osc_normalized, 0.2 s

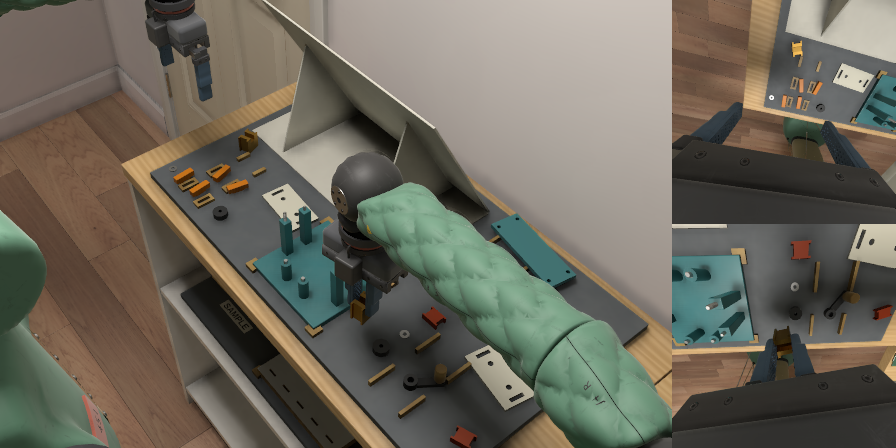R 541 -55 118, -4 -4 -100, 25 -97 3, 21. L 533 425 219, 0 0 -100, 5 -100 0, 110. Camera 109 -620 1033, 39 56 -73, 82 -57 -1

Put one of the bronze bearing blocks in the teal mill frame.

[0.085, 0.232, 0.132, -0.034, 0.011, -0.155, 1.00, -0.001, 0.001, 0.000, 0.000, 0.000, 0.001, -1.00]
